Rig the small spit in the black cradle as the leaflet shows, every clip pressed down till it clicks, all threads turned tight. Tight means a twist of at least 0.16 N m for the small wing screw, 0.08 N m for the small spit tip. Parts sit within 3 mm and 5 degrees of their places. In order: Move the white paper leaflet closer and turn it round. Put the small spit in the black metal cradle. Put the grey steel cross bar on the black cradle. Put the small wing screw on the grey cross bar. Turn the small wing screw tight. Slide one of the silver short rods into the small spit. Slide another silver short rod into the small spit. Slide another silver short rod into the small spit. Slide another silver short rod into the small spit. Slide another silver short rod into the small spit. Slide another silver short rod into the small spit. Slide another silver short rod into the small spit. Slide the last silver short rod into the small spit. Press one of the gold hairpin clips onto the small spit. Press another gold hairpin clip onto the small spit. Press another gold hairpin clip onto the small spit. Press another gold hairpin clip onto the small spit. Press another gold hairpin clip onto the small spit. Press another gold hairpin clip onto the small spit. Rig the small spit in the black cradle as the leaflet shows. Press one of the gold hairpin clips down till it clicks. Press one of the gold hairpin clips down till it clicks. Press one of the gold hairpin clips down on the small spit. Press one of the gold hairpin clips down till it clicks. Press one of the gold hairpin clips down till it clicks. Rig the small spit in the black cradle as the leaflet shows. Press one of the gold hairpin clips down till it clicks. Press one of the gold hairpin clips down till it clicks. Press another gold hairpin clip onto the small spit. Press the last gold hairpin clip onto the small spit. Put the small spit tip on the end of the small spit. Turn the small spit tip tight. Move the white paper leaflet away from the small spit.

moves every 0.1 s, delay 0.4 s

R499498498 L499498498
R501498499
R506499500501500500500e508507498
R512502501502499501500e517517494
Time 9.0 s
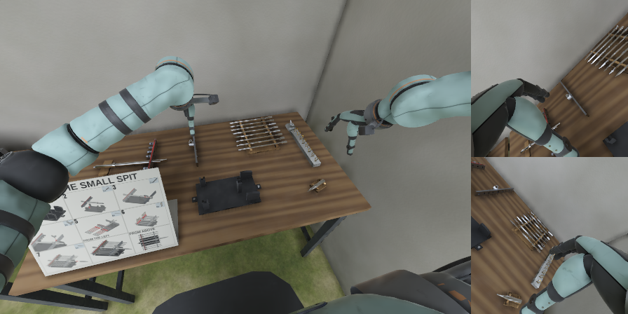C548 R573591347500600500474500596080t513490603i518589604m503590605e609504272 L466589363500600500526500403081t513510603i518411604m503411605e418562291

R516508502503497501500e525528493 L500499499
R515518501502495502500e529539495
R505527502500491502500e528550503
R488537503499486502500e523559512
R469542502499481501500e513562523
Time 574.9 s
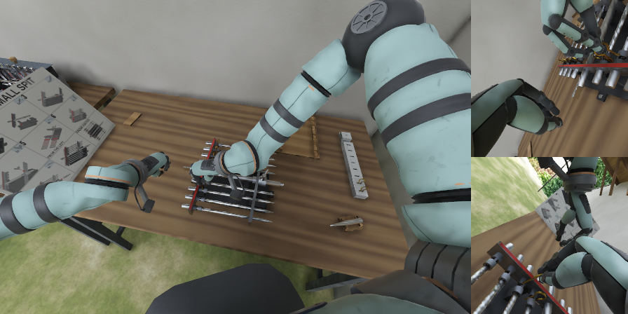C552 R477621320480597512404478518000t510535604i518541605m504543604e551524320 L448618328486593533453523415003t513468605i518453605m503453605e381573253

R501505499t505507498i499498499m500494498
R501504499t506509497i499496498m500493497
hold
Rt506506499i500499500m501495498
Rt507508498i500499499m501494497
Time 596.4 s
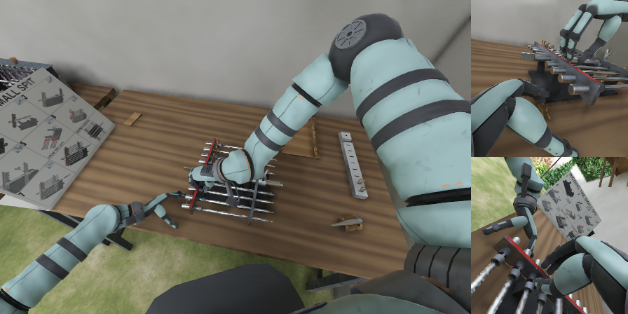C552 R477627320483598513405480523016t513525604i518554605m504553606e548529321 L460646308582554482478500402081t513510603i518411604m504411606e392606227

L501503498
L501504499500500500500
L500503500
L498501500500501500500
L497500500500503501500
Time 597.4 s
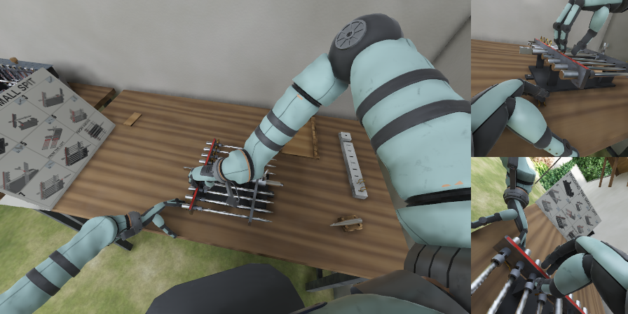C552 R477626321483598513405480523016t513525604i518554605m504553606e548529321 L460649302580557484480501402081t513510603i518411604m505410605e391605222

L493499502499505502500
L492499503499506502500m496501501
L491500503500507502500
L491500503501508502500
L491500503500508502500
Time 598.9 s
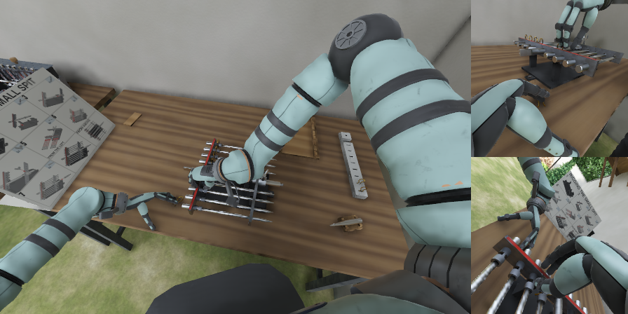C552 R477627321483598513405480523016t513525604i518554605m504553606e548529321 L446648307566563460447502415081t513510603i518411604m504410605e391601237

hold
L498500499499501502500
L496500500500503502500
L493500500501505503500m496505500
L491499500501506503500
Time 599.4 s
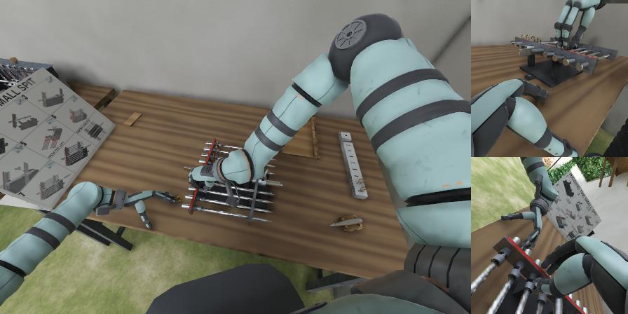C552 R477627321483598513405480523016t513525604i518554605m504553606e548529321 L444648307564564457443502418081t513510603i518411604m504409605e391600240

L491500500501507503500
L490500500501508503500
L490500500501510503500m497502501
L490500500501510502500
L490500500501510502500m498502501
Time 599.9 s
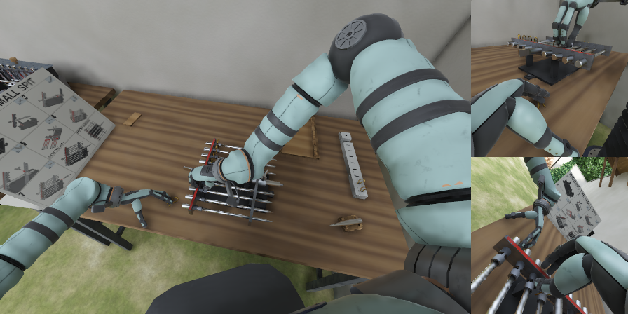C552 R477627321483598513405480523016t513525604i518554605m504553606e548529321 L440648307558567453436502423081t513510603i518411604m503412605e391599242

L490500500501510503500m498502501
L490500500501510503500
L490500499501510503500
L490500499502510503500
L490500500502511503500m498503500
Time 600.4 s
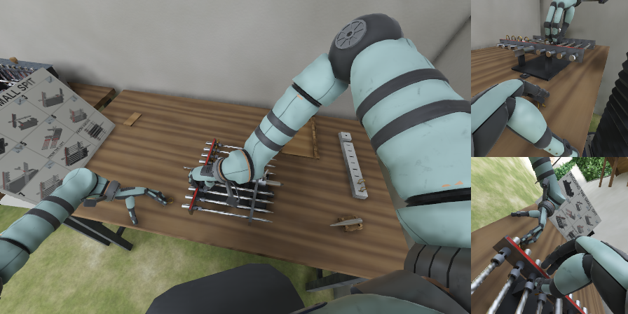C552 R477627320483598513405480523016t513525604i518554605m504553606e548529321 L434648308547570446423503436081t513510603i518411604m502411605e393596249

L490500500501511502500
L491500499501510503500
L491500499502510503500m499503501
L490500499502510503500
L492500499501508503500m499504501
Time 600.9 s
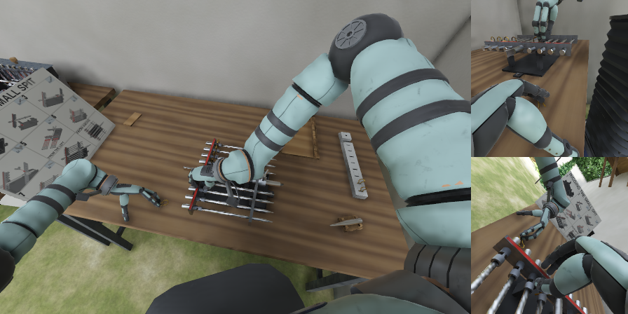C552 R477626320483598513405480523016t513525604i518554605m504553606e548529321 L428648308534574442412503452081t513510603i518411604m503410605e395593256

L494500499500506502500
Lm498505501
hold
hold
L501498498
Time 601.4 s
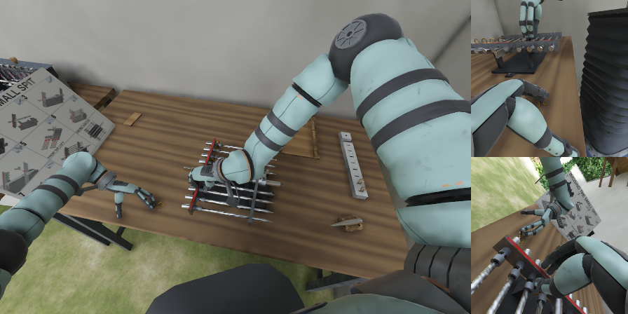C552 R477626320483598513405480523016t513525604i518554605m504553606e548529321 L423648309522577440405502467081t513510603i518411604m504409605e399590262

L501496498
L502494498499496501500
L503494496499491500500m500501500
L503496494498487499500m501498499
L503497493497484499500m501497499
L503498492497482498500
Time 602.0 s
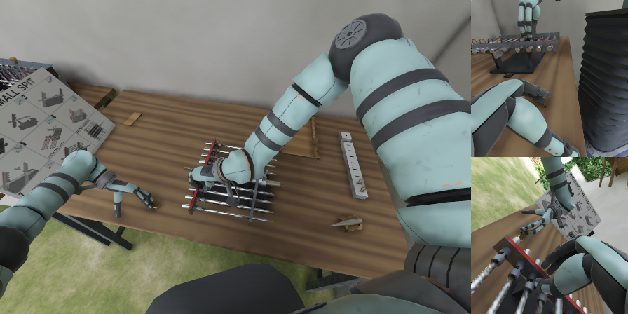C552 R477627320483598513405480523016t513525604i518554605m504553606e548529321 L422648308521576439405501469081t513510603i518411604m502413606e399589263

L504499492498482498500m501498500
L505499493498482498500
L505499493497482498500
L504499494498484498500
L504500495499488498500
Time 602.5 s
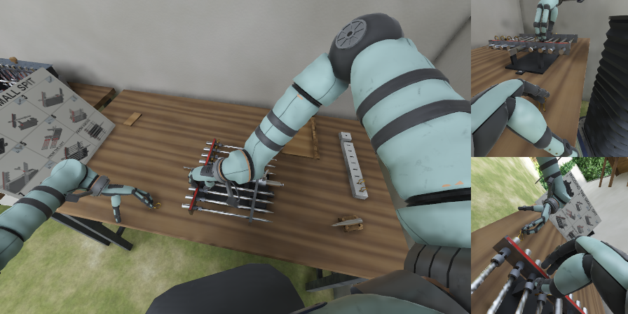C552 R477626320483598513405480523016t513525604i518554605m504553606e549529321 L424646306537573443416500446081t513510603i518411604m503411605e391592251

L503502497499493498500
L501504498
L500503500500501500500
L499501501501504501500
L497499502502506502500
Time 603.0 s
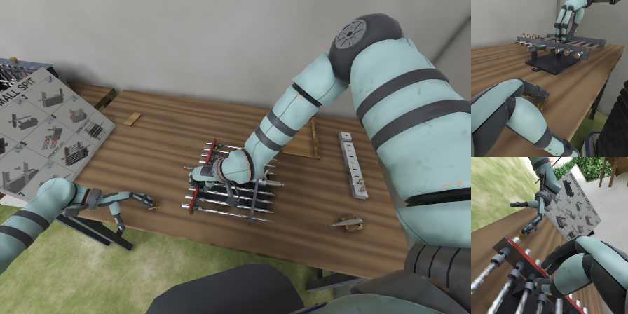C552 R477626320483598513405480523016t513525604i518554605m504553606e549529321 L427647304555570455436500423081t513510603i518411604m504410605e386595237

L496498502502508502500
L495499502501508501500
L495498503501508502500
L496498503501508502500
L496499502501508502500
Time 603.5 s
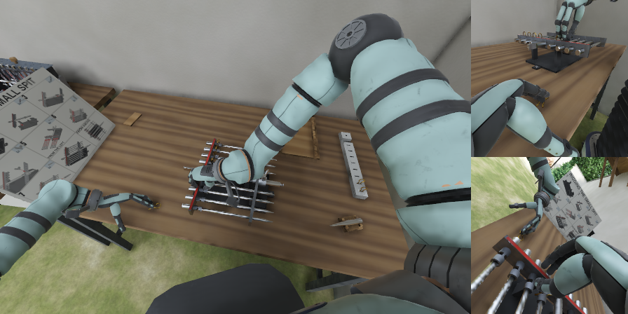C552 R477627320483598513405480523016t513525604i518554605m504553606e549529321 L426649304554571454434501425081t513510603i518411604m504410605e387595239

L496498502502508502500
L496498503502508501500
L496499503502508501500
L495498503502508502500
L496498502501508502500
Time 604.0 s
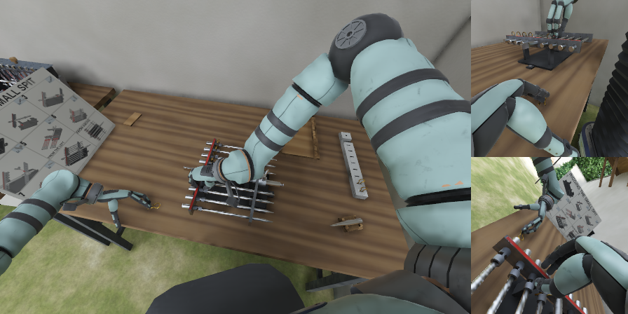C552 R477627320483598513405480523016t513525604i518554605m504553606e549529321 L422649305544573448423500436081t513510603i518411604m504410605e390594247

L496498502501507501500
L497498502501506501500
L498498501501505501500
hold
hold
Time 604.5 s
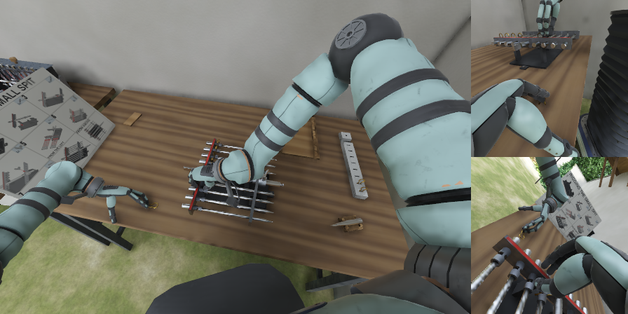C552 R477627320483598513405480523016t513525604i518554605m504553606e549529321 L419649307534575444414501449081t513510603i518411604m504410605e393592254

hold
L501497499
L501495499
L501491499
L502487499501499501500
L503485499503497504500
